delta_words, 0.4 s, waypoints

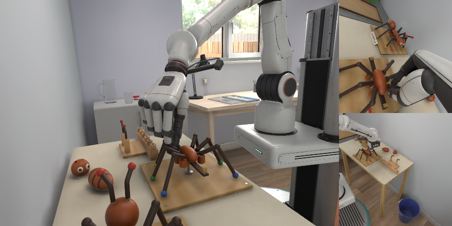R -3 196 514, -3 100 0, -45 -1 -89, 1, tips 22 51 176, 23 81 179, 9 64 89, -14 61 80, -31 59 73. Base. Camera 992, -1 21 98, 100 5 0

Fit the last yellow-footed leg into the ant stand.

R right 0 open 3t500499500i499502499m500500500r500500500l501500500 B500500500
